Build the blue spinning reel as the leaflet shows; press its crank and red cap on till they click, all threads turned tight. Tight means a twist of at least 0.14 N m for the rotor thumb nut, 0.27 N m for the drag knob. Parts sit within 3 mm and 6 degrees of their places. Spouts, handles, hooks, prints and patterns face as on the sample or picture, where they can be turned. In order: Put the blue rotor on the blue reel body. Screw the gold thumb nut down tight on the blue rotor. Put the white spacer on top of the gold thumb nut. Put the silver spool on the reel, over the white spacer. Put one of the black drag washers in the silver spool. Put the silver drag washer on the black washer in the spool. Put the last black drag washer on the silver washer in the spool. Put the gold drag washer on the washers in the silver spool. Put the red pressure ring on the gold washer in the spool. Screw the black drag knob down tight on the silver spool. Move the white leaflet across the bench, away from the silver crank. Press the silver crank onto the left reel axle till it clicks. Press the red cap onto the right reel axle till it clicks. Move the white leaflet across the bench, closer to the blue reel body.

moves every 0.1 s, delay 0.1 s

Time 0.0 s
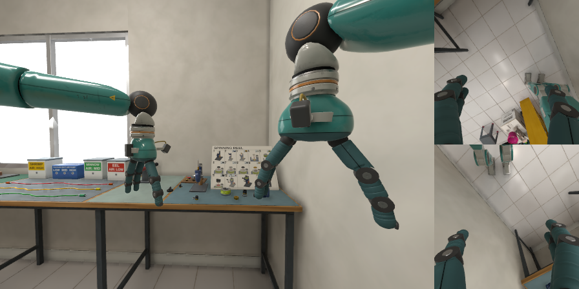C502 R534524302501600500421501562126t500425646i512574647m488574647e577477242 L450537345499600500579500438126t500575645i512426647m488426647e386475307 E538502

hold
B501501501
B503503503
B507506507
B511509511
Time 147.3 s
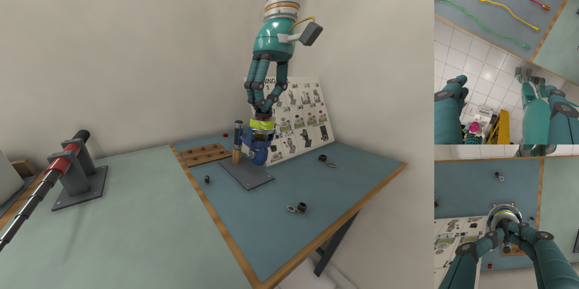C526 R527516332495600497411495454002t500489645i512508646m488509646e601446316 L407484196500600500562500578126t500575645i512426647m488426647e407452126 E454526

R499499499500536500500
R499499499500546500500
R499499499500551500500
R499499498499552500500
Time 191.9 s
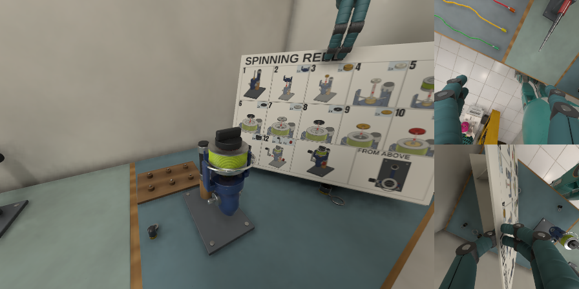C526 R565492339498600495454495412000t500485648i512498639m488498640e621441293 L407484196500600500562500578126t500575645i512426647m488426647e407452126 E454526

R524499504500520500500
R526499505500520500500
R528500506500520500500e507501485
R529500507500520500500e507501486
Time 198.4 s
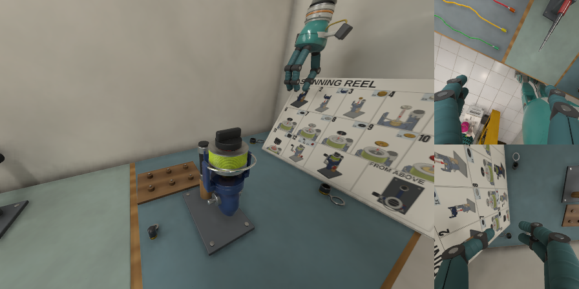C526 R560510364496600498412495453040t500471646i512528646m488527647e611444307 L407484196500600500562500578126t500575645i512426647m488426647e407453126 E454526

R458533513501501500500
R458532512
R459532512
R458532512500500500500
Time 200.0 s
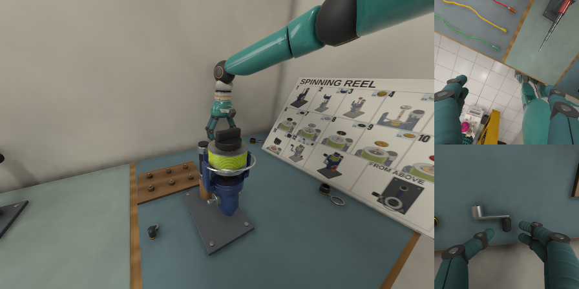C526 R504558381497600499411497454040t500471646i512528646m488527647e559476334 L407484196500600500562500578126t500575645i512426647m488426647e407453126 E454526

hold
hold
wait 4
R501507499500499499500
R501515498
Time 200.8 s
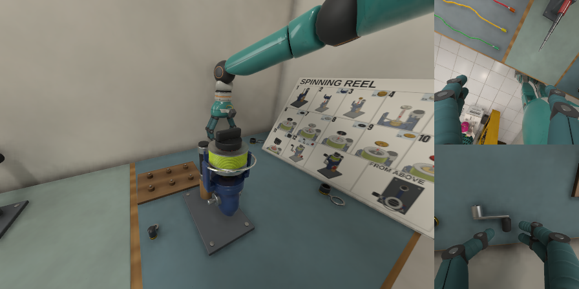C526 R504558381497600499411497454040t500471646i512528646m488527647e559475334 L407484196500600500562500578126t500575645i512426647m488426647e407453126 E454526

R500517498499499500500
R499514500
R500508500
R500503500
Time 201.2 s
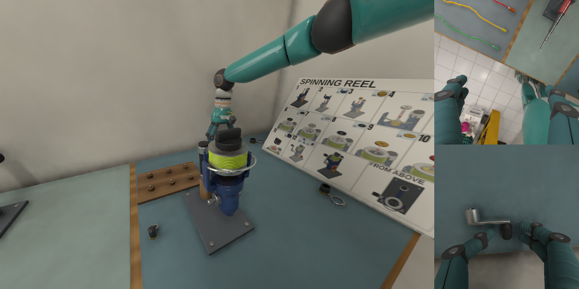C526 R505565380497600498412497453040t500471646i512528646m488527647e557479334 L407484196500600500562500578126t500575645i512426647m488426647e407453126 E454526

hold
hold
Rt500504500i500496500m500496500
Rt500512500i500489500m500488500
Rt500512500i500489500m500488500
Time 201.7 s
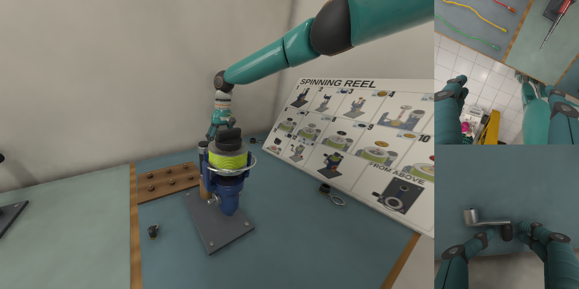C526 R505565380497600498412497453039t500471646i512528646m488527647e557480334 L407484196500600500562500578126t500575645i512426647m488426647e407453126 E454526

Rt500511500i500489500m500490500
Rt500504498i500497499m500497499
Rt500509496i500494498m500493497
Rt500514493i500490496m500489495
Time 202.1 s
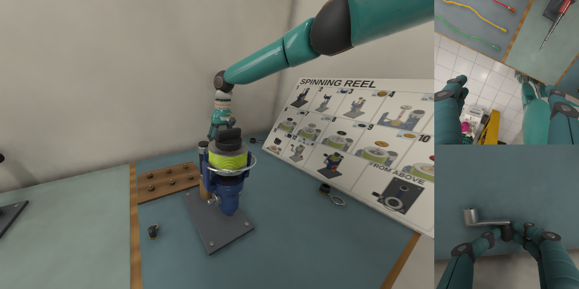C526 R505565380498600498412497453017t500482646i512517647m488516647e557480334 L407484196500600500562500578126t500575645i512426647m488426647e407453126 E454526

Rt500515494i500489496m500489496
Rm500489496
hold
hold
R499491497500499500500e503490501
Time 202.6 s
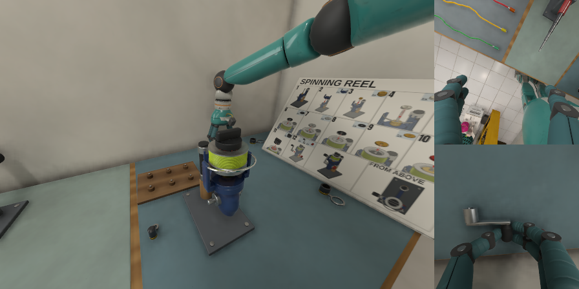C526 R505565380497600498412497453014t500484644i512516646m488515646e557480334 L407484196500600500562500578126t500575645i512426647m488426647e407453126 E454526

R497481492500496500500
R489478480501490500500
R481480466500484500500
R478481459500480500500
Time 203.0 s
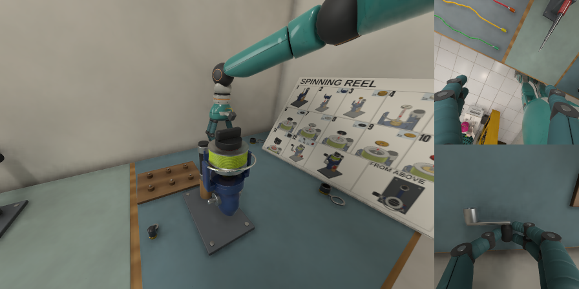C526 R502559376497600498416497446015t500484644i512516646m488515646e560474334 L407484196500600500562500578126t500575645i512426647m488426647e407452126 E454526

R477481457500479500500
R477482456500478500500e495487500
R477482456500478499500
R477481456499479499500
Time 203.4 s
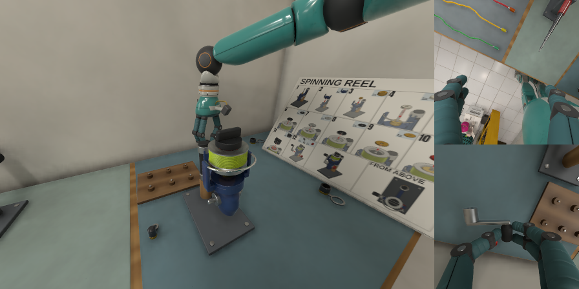C526 R492551357498600498437497423014t500484644i512516646m488515646e560469334 L407484196500600500562500578126t500575645i512426647m488426647e407453126 E454526

R476482456499479500500
R476481457500479500500
R477481457500479500500e480491499
R477481457499478500500e478491498
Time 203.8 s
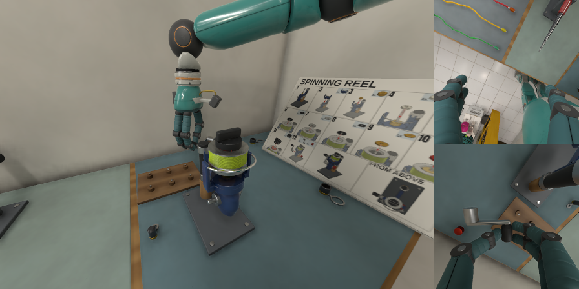C526 R482543338499600498465497406014t500484644i512516646m488515646e554466334 L407484196500600500562500578126t500575645i512426647m488426647e407453126 E454526

R477482456499479500500e475493497
R477482456500479500500
R476481456500479500500
R477481457500479500500
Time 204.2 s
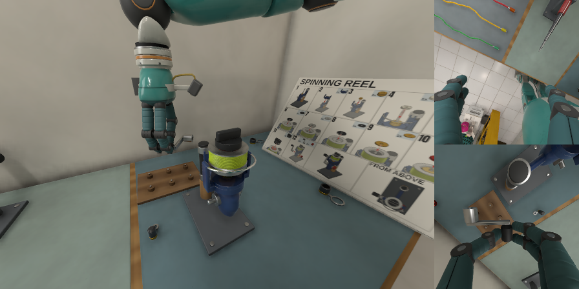C526 R471534318500600497498497400014t500484644i512516646m488515646e544462333 L407484196500600500562500578126t500575645i512426647m488426647e407453126 E454526

R477482457500479500500
R477482457500479500500e465491488
R477481456499479500500e463490486
R477481456499479500500e463491483
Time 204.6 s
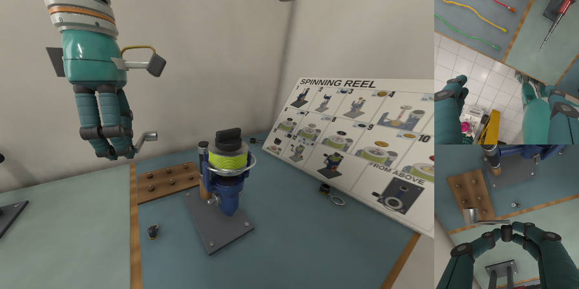C526 R461526299501600498530497405014t500484644i512516646m488515646e529459329 L407484196500600500562500578126t500575645i512426647m488426647e407453126 E454526

R477482457500479500500
R477481459500479500500
R479484461500481500500
R483487469500485500500
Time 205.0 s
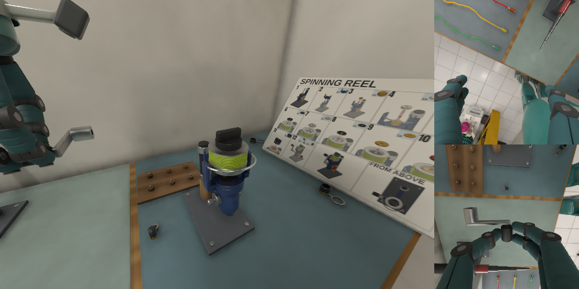C526 R450518280503600498559497419014t500484644i512516646m488515646e513455320 L407484196500600500562500578126t500575645i512426647m488426647e407453126 E454526

R489491479500489500500
R494495489
R498498497500499501500
hold
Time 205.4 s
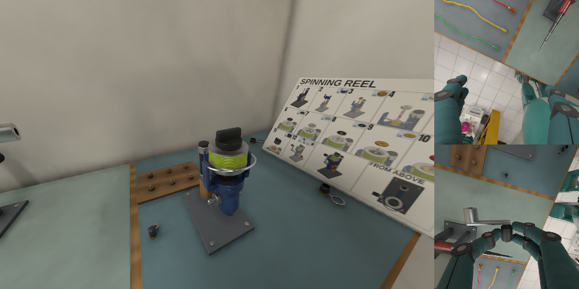C526 R445513270503600498572497431014t500484644i512516646m488515646e504454314 L407484196500600500562500578126t500575645i512426647m488426647e407453126 E454526

hold
R500500500
B499500499
Rt500513495i500488496 B494499490
B483498474
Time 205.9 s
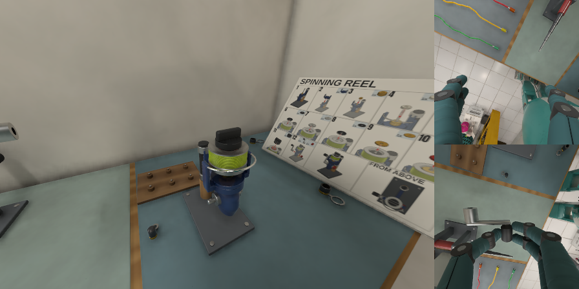C526 R445513270502600498572497431014t500484644i512516646m488515646e505454314 L407484196500600500562500578126t500575645i512426647m488426647e407452126 E454526

B472498457
B464498445
B460497439
B460497440
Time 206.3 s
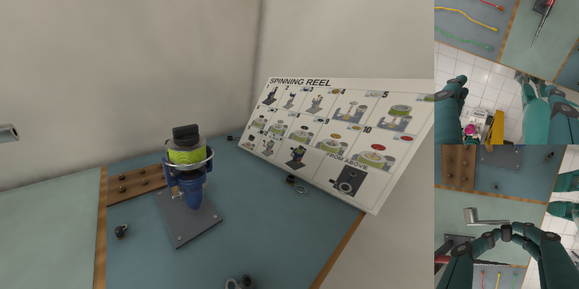C526 R445513270502600498572497430014t500484645i512516646m488515646e505454314 L407484196500600500562500578126t500575645i512426647m488426647e407453125 E454526

B464498446
B473498458
B484499473
hold
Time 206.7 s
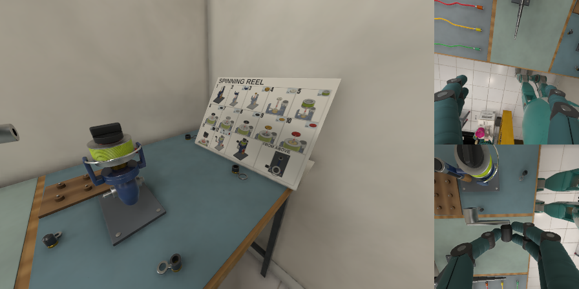C526 R445513270502600498572497430014t500484645i512516646m488515646e504454315 L407484195500600500562500578126t500575645i512426647m488426647e406453126 E454526

R497501502500500499500
hold
hold
hold
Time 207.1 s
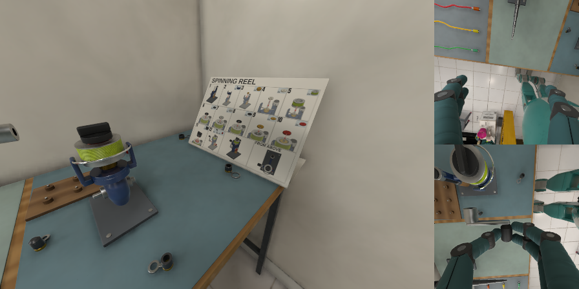C526 R445514270503600498572497430014t500484645i512516646m488515646e505454314 L407484196500600500562500578126t500575645i512426647m488426647e407452125 E454526

hold
hold
hold
hold
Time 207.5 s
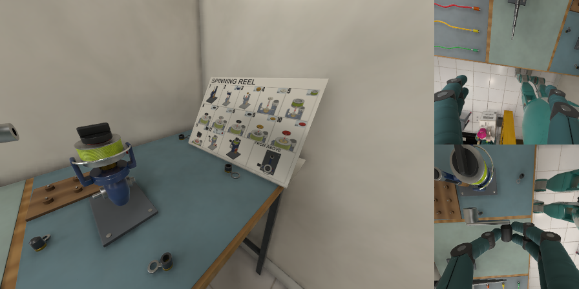C526 R445513270503600498572497430014t500484645i512516646m488515646e504454314 L407484196500600500562500578126t500575645i512426647m488426647e407453126 E454526

hold
hold
L500500500500499500500
L500500501500497500500
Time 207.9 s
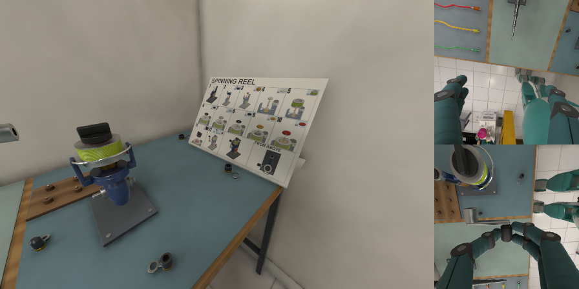C526 R445513270503600498572497430014t500484645i512516646m488515646e504454314 L407484196500600500562500578126t500575645i512426647m488426647e407453126 E454526

L500500502499495500500e500497500
L500500502499493501500e502491500
L501500502499491501500e502491500
L501500502500489501500e502492501
